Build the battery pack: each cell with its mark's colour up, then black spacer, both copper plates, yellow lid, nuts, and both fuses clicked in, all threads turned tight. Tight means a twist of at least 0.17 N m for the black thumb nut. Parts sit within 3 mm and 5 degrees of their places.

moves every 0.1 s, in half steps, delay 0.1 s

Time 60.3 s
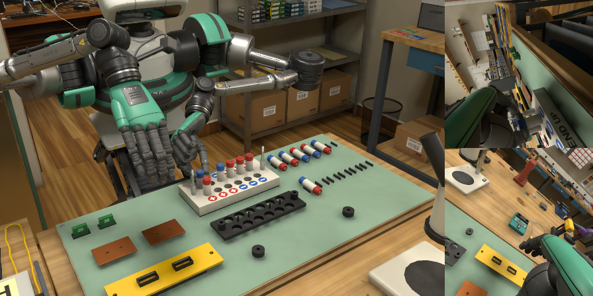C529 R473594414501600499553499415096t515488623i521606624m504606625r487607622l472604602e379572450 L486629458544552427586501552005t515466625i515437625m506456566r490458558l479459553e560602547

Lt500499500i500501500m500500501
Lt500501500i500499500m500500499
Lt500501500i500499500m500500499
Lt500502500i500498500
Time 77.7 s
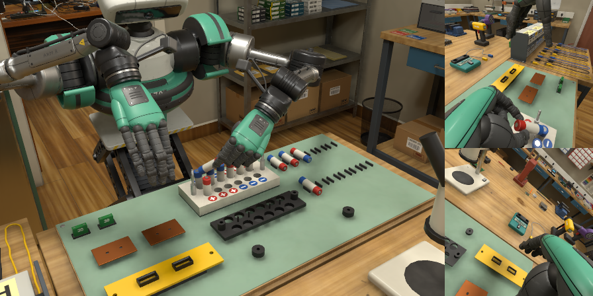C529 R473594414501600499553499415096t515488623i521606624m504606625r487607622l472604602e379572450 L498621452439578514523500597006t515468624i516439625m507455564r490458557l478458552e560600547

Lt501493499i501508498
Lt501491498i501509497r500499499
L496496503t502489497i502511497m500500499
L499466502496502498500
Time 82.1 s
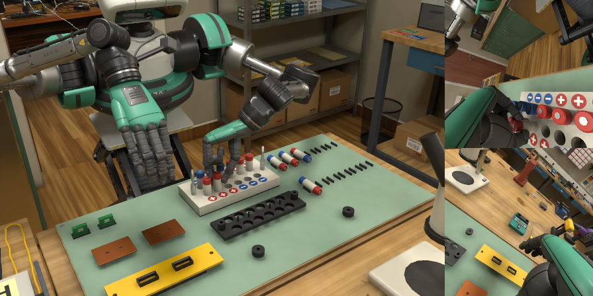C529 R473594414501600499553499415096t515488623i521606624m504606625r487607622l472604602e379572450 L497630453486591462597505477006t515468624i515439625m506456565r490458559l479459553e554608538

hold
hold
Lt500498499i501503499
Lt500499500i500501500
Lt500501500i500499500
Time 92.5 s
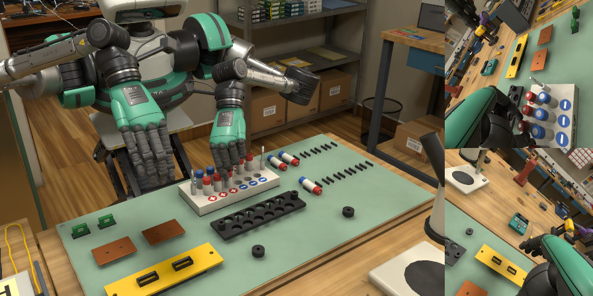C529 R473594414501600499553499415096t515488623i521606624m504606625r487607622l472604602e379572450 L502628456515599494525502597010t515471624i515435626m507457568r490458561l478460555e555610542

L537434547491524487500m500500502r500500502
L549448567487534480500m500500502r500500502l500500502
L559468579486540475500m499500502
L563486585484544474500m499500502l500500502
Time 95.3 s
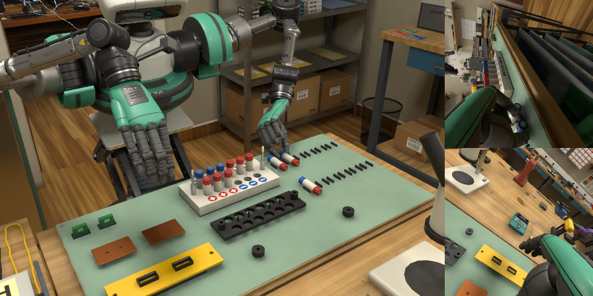C529 R473594414501600499553499415096t515488623i521606624m504606625r487607622l472604602e379572450 L538641499536577446582501557006t515468625i515438626m506457574r490460566l479461559e552577616

L500498500t501488496i502512496m500500497r500500497l501500497
L500484500t501490497i502510497m500500497
L501466498t501494498i501505498m500500497r500500497l501499497
L502454496t500496499i500504499m500500497r500500497
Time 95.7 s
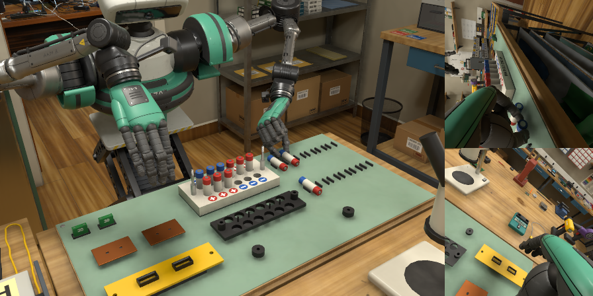C529 R473594414501600499553499415096t515488623i521606624m504606625r487607622l472604602e379572450 L538638498536577447582501557005t515467624i516439625m507456571r490460563l479460556e551576616

L504448493i500504499m500500497l500500498
L505446489t500494499i500506499m500500497r500499498l500500498
L509446487t500493498i501507498m500500497r500499498
L510446485t501491497i502508497m500500497r500499498l500499498
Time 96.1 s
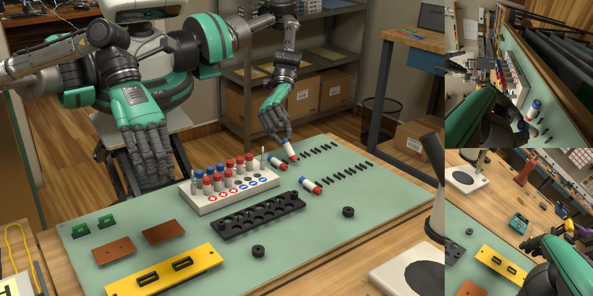C529 R473594414501600499553499415096t515488623i521606624m504606625r487607622l472604602e379572450 L539627496536577446582501557006t515468624i515439625m507456567r490459560l479460554e551577617

L510448485t501490497i502509497m500500497r500499497
L504466491t501491498i501508498l500499498
L504486497t500496499i500504499m500499498
Lt500495498i500506498m500499500r500499500
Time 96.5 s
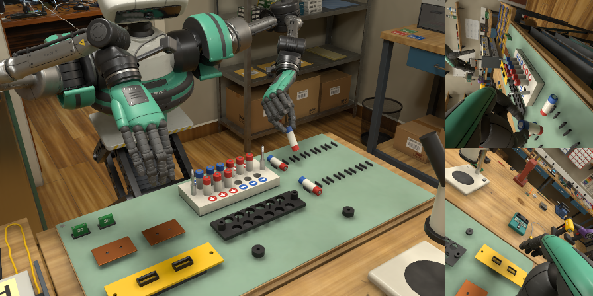C529 R473594414501600499553499415096t515488623i521606624m504606625r487607622l472604602e379572450 L541620494536577447582501557005t515467624i516438625m507456564r490458557l478459552e553579615

Lt501493498i501507498
L498496499t501491497i501509497r500499500
L490466484507504504500t501489497i501510497m500500499r499499499
L479432470516510508500t501488497i502511497
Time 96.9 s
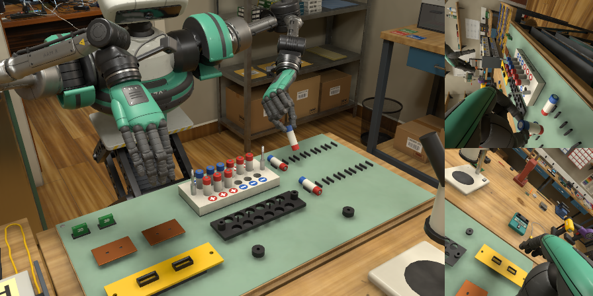C529 R473594415501600499553499415096t515488623i521606624m504606625r487607622l472604602e379572450 L540618493534578448583501556006t515467624i515439625m507455564r490457557l478459551e555581613

L473422455522514513500e564600371
L469432446526516515500t501489497e553590330
L461452436532520516500r500500499e534560311
L453474428538524519500e510532310
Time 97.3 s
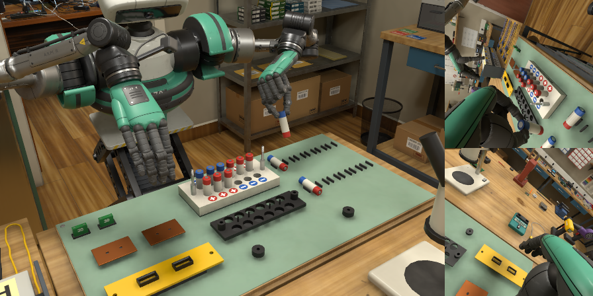C529 R473594415501600499553499415096t515488623i521606624m504606625r487607622l472604602e379573450 L533604483520590460589501545005t515467624i516439625m507455563r489457556l478459551e565599581

L446494424539526520500e489512329
L445512426538524519500
L458534441527518513500
L472556462514510507500
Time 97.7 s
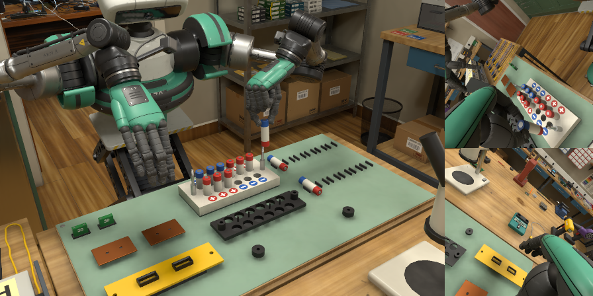C529 R473594414501600499553499415096t515488623i521606624m504606625r487607622l472604602e379572450 L522607469503599483595502530005t515467624i516439625m507455563r490457556l478459551e561601551

L487570482t501490497
L496572496t501494498i501507498
L500550500t501495499i500505498
L500520500t501496499m500500501r500500501l501500501
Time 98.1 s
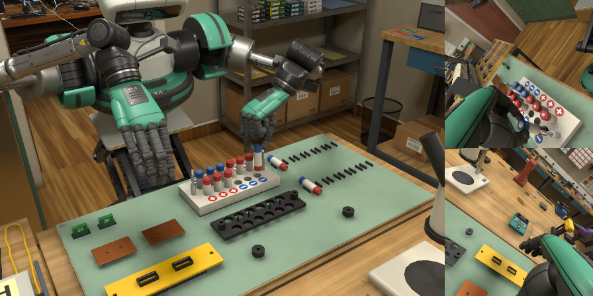C529 R473594415501600499553499415096t515488623i521606624m504606625r487607622l472604602e379572450 L520620466501599486596503529006t515468624i516439625m507455563r490457556l478459551e560607551

L498502499500500500500i500504499m500500502r500501502
Ll501501502
Lt500495499m500500502
L501498503503500499500i501506499r500500501
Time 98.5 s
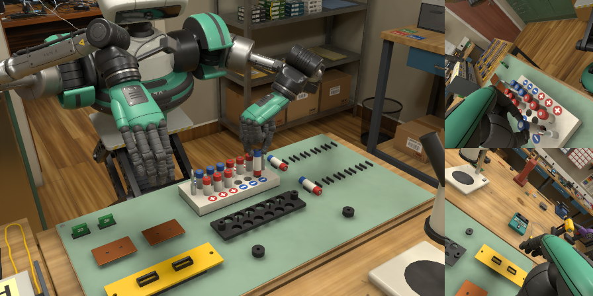C529 R473594414501600499553499415096t515488623i521606624m504606625r487607622l472604602e379572450 L520621466501599486596503529006t516468624i515438625m507455565r490458558l479459553e560607551

L500500500505500498500
L498502499505500498500
L498504499
L502506501
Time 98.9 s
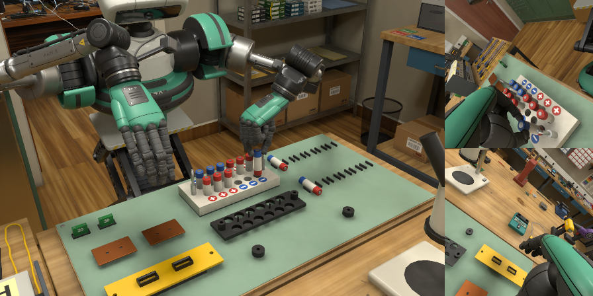C529 R473594414501600499553499415096t515488623i521606624m504606625r487607622l472604602e379572450 L520621466502599489596501529006t515468624i516439626m507455566r490458559l479460553e560607550

L501510503
L499516502
L500522500
L500522500
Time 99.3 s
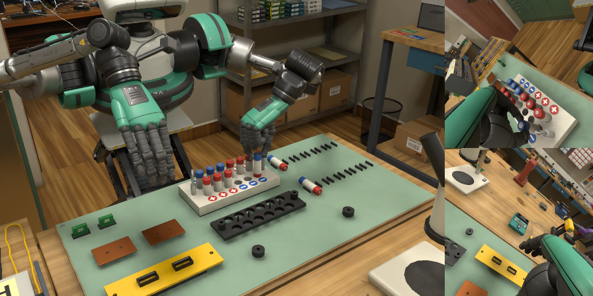C529 R473594414501600499553499415096t515488623i521606624m504606625r487607622l472604602e379572450 L520625466502599489596501529006t515468624i516439626m507455566r490458559l479460553e560608551

L500518500
L500512500
hold
hold
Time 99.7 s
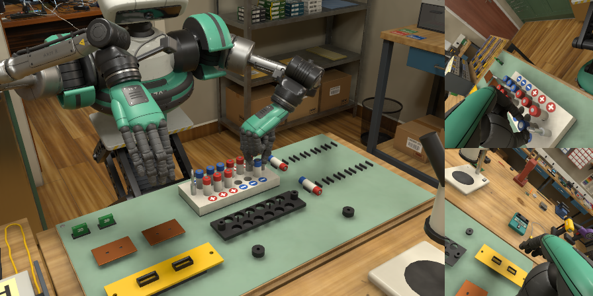C529 R473594414501600499553499415096t515488623i521606624m504606625r487607622l472604602e379572450 L520628466502599489596501529006t515468624i516439626m507455566r490458559l479460553e560609551

Li500504499
Lt500498499i500502499
Lt500501500i500499500
hold
Lt500502500i500498500
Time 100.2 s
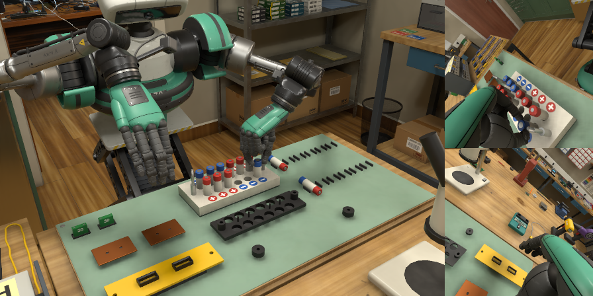C529 R473594414501600499553499415096t515488623i521606624m504606625r487607622l472604602e379572450 L520628466502599489596501529008t515469624i516438626m507455566r490458559l479460553e560609551

Lt500502500i500498500
Lt500503500i500497500
Lt500502500m500500502r500500502l500500502
L499498502t500501500m500502504r500500503
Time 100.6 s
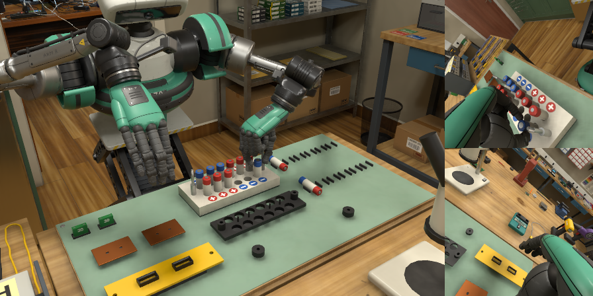C529 R473594414501600499553499415096t515488623i521606624m504606625r487607622l472604602e379572450 L520628466502599489596501529012t515472625i516435626m507455566r490458559l479460553e560609551

L503472513495496497500m500500503r500499503e510484516
L510438530487492494500i499500500m499500502r500500502l500500502e518472536
L518434554475486488500m499500502r500500502
L524458577463480484500m500500502r500500502l500500502
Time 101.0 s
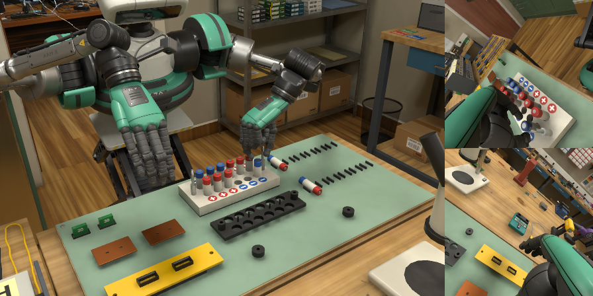C529 R473594414501600500553499415096t515488623i521606624m504606625r487607622l472604602e379572450 L521619470506598482595500532012t515472624i515434626m506456570r490458562l478460556e563605560

L528490588460476482500m500500502r500500502l500500502
L528514588460476482500m500500502
L520540572468482484500m500500502r500501501
L511568550480488490500m500500502
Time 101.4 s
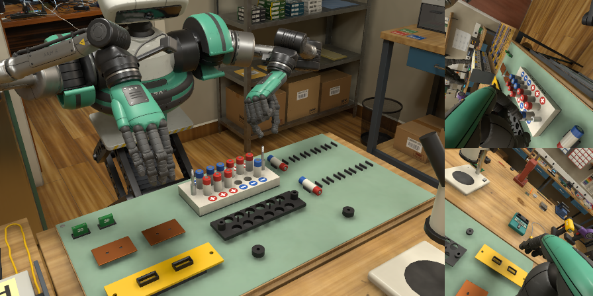C529 R473594415501600500553499415096t515488623i521606624m504606625r487607622l472604602e379572450 L528618487523587457588500548012t515472624i515434626m506457572r490458564l478460558e563596597

L507586530489494495500m500500502r500501501l501501501
L508592520495496497500r500501501
L506570514
L503532508
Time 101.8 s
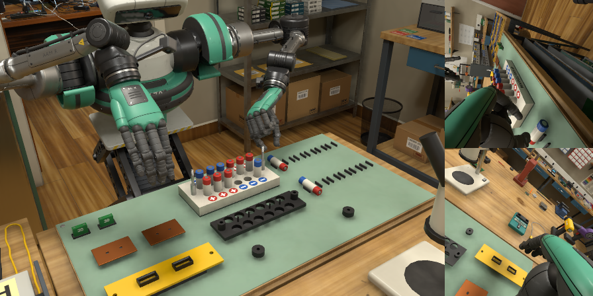C529 R472594414501600500553499415096t515488623i521606624m504606625r487607622l472604602e379572450 L530636493529583452585501553012t515472624i515434626m506457574r490459566l479461559e558588608

hold
hold
L500502500
L502514501500498500500
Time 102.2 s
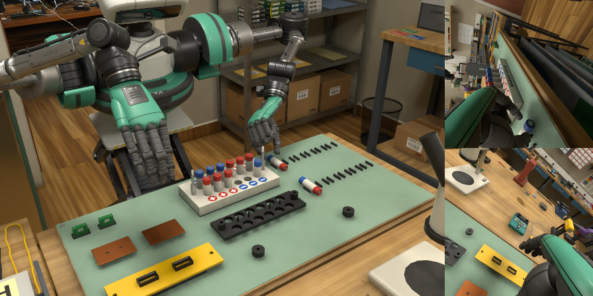C529 R473594414501600499553499415096t515488623i521606624m504606625r487607622l472604602e379572450 L530638493529583452585501553012t515472624i515434626m506457574r490459566l479461559e558587608

L502526501
L500520500
L500508500
Lt500499500
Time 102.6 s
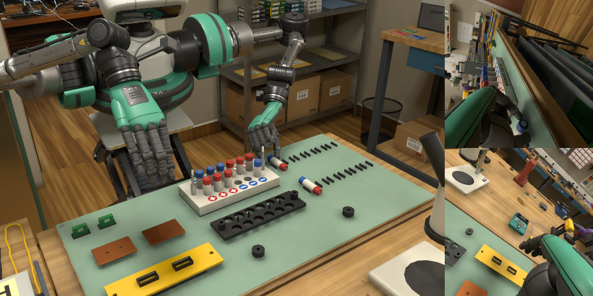C529 R473594415501600499553499415096t515488623i521606624m504606625r487607622l472604602e379572450 L530641493529583452585501553012t515472625i515434626m506457574r490459566l479461559e558588608

hold
Lt500497500i500504500
Lt500494500i501506500
Li501507500
L502502501500498500500t500497500i501508499
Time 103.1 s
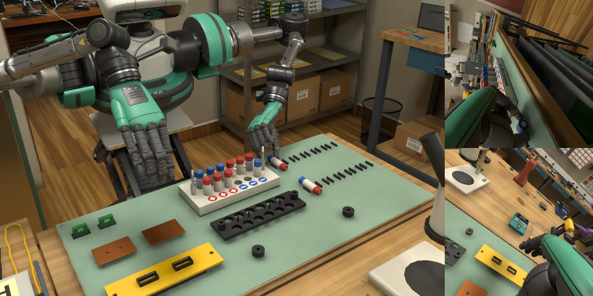C529 R472594415501600499553499415096t515488623i521606624m504606625r487607622l472604602e379572450 L530641493529583452585501553008t515469625i515436627m506457574r490459566l479461559e558588608

Lt500500499i501510499
L502502501500500500500i501510499
Lt500494499i501507498
Lt501488497i502510496m500500498r500500498l500500499
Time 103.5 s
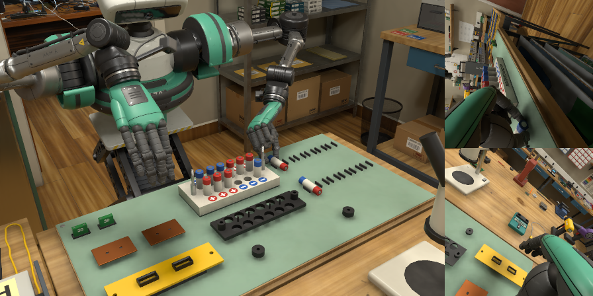C529 R472594414501600499553499415096t515488623i521606624m504606625r487607622l472604602e379572450 L530641493529583452584502554007t515470624i515440627m506457574r490459566l479461559e558587608

Lt502484496i503514494m500500497r500500497l501500497
Lm500500497
L502498501t501487496i502515495m500500497r500500497l501499497
L500484500m500500497r500500497
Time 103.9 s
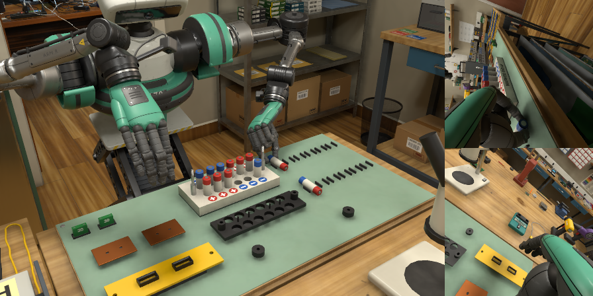C529 R473594414501600499553499415096t515488623i521606624m504606625r487607622l472604602e379572450 L530641493529583452584502554005t515467624i516439626m507456571r490460563l479460556e558587608

L501466498t501489497i502513496m500500497l500500498
L502452496t501493498i502509497m500500497r500500497l500500498
L504448493t500494499i501508498m500500497
L505446489r500499498l500499499
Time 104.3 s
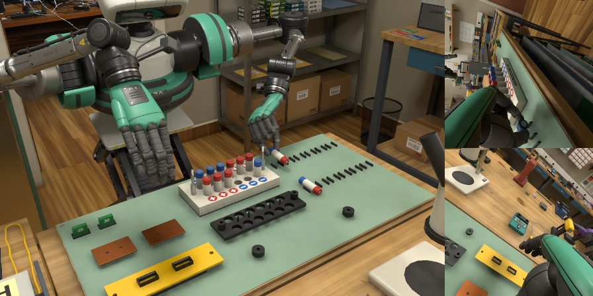C529 R473594415501600499553499415096t515488623i521606624m504606625r487607622l472604602e379572450 L531633493529583452584501554006t515468625i516440626m507456567r490460559l479460553e558587608

L509446487t501491498i501509498
L511446483t501489497i501510497m500499498l500499499
L510450485t501488496i502511496r500499499
L506468492t501487496i502512496m500499498r500499498l500499499
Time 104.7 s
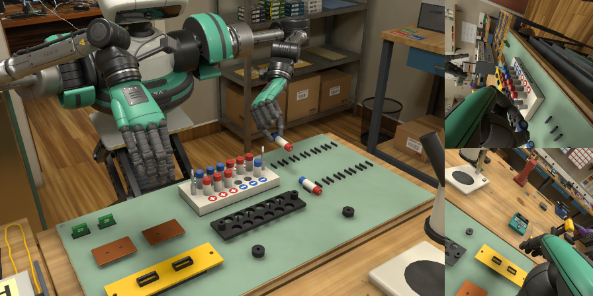C529 R473594414501600499553499415096t515488623i521606624m504606625r487607622l472604602e379572450 L533622489529583452584501554006t515468625i515440626m507455565r490459558l478459552e560590604

L501488498t501486496i502513496m500500498l500499499
Li502514496r499499498
L500498500i502514495l500500499
L499494497501498503500
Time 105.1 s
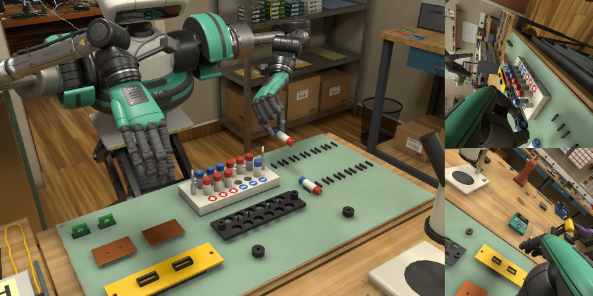C529 R473594415501600499553499415096t515488623i521606624m504606625r487607622l472604602e379572450 L533620489529583452584501554005t515468625i515440626m507455563r490457556l478458551e560591604

L491472482513490518500
L481450466523484534500
L477444457530480544500
L476452459531478545500
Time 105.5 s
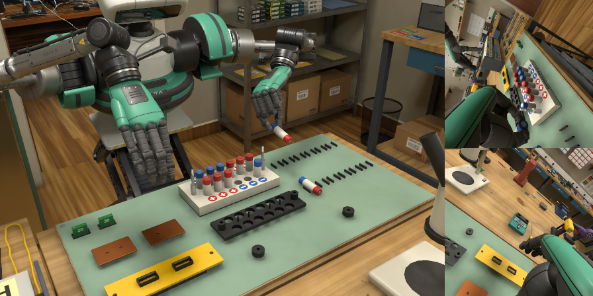C529 R473594414501600499553499415096t515488623i521606624m504606625r487607622l472604602e379572450 L529612484514593467578510562005t515468625i515440626m507455563r490457556l478458551e564601587

L475462461531478545500
L477472462530478544500
L479482462530478544500t502488496i502512496
L480490463530478544500t501492498i501508498
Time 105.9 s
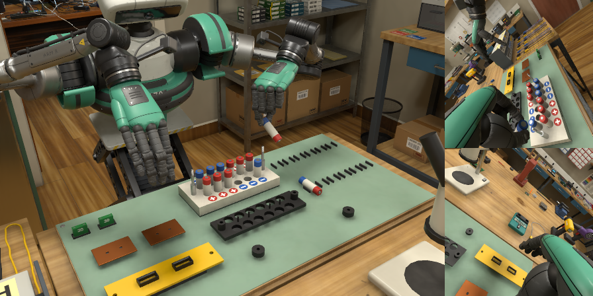C529 R473594415501600499553499415096t515488623i521606624m504606625r487607622l472604602e379572450 L523606476486599490562516577006t515468625i515440626m507455563r490457556l478458551e564605568

L480498463530478544500t501493498i501507498m500500501r500500501l501501501
L482502464530478544500m500500502r500500502l501501502
L482502464530478544500r500501502
L479504465530476544500m500501502
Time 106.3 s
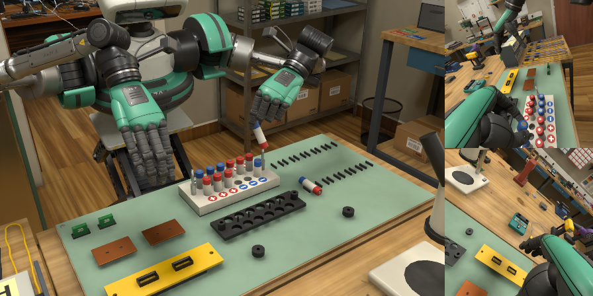C529 R473594414501600499553499415096t515488623i521606624m504606625r487607622l472604602e379572450 L518606469455589507544515589006t515468625i515440626m507455565r490458558l478459553e562608559

L478506464530476544500
L478512464529478541500e490514479
L475530461525482535500
L474552462518486527500
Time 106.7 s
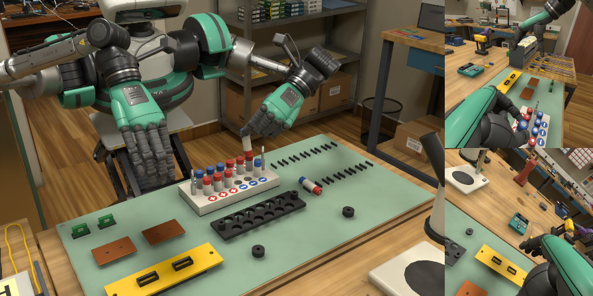C529 R473594414501600499553499415096t515488623i521606624m504606625r487607622l472604602e379572450 L512608462430569516526505596006t515468625i515440626m507456566r490458558l478459553e560612554

L482570478510492516500
L495570493r500500501l500500501
L500544500
hold
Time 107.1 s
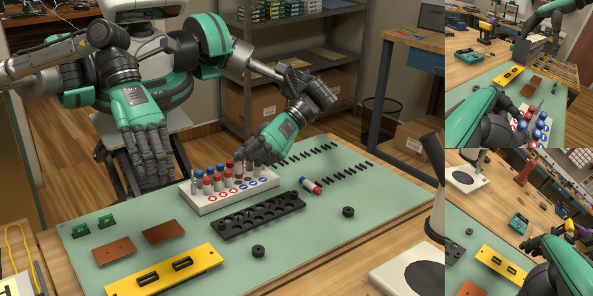C529 R473594414501600500553499415096t515488623i521606624m504606625r487607622l472604602e379572450 L510621459424563516523502597006t515468625i515440626m507456566r490458559l478459553e558618555

L499500502
Ll501500500
hold
L502500501500500504500
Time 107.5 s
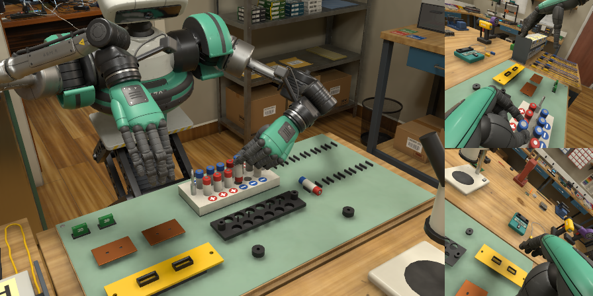C529 R473594414501600499553499415096t515488623i521606624m504606625r487607622l472604602e379572450 L510622459424564516523502597006t515468625i515440626m507456566r490458559l478459554e558618555

L502502501502500510500
L500504500
L500506500
L500506500
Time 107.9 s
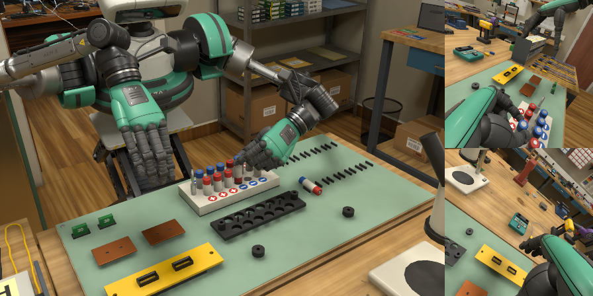C529 R473594414501600499553499415096t515488623i521606624m504606625r487607622l472604602e379572450 L510622459422560517523503597006t515468625i515440626m507456566r490458559l479459554e557619555

L500510500
L500518500
L500522500
L499522502
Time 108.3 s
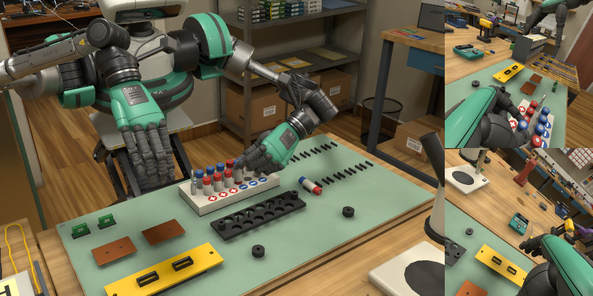C529 R473594414501600499553499415096t515488623i521606624m504606625r487607622l472604602e379572450 L510626459422560517523503597006t515468625i515440626m507456566r490458559l479459554e557621556

L499518502
hold
hold
hold
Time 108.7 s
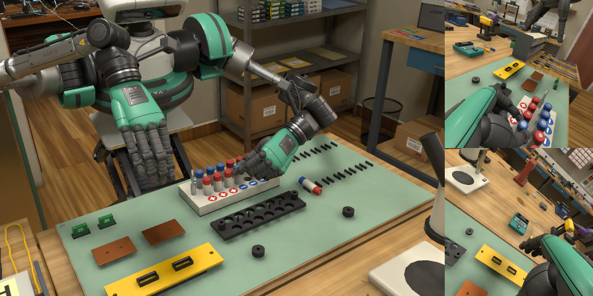C529 R473594414501600499553499415096t515488623i521606624m504606625r487607622l472604602e379572450 L510628459422560517523503597006t515469625i515439626m507456566r490458559l479459554e557622556

L500500500t500496499i500504499
Lt500501500i500501500
Li500499500
Lt500502500i500498500
Lt500502500i500498500
Lt500503500i499497500
Li499496500m500500502r500500502l500501501
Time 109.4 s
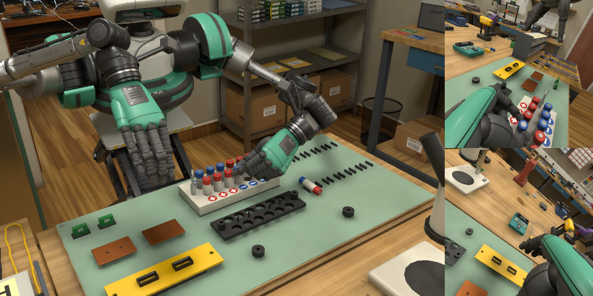C529 R473594414501600499553499415096t515488623i521606624m504606625r487607622l472604602e379572450 L510628459422560517523503597010t515471625i515437626m507456566r490458559l479459554e557622556

Lt500501500m500499503r500501504
Li500499499m499499504r500501505l500500502
Lt500499500m499499504r500501504l500500502
Lm500500502r500500502
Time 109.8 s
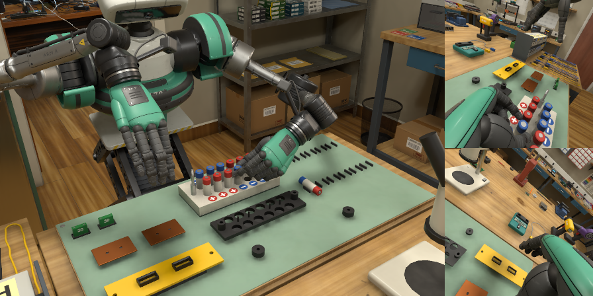C529 R473594414501600499553499415096t515488623i521606624m504606625r487607622l472604602e379572450 L510628459422560517523503597013t515473625i515434626m506456569r490459563l478460555e557622556

Lm500500502r500500502l500500502
L504484502496502494500m500500502
L512460504488506483500l500500502
L521452506479510470500m500500502e515464496
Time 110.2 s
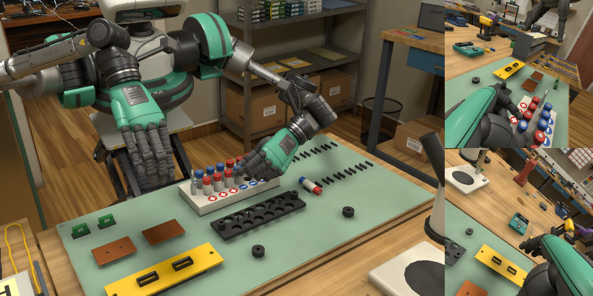C529 R473594414501600499553499415096t515488623i521606624m504606625r487607622l472604602e379572450 L510626459424563516524504597012t515472625i515434625m506456572r490460566l478460558e557620556

L527466509472514462500e516464504
L530482511470516456500l501501501
L532490512469516455500m500501501
L530492511469516455500
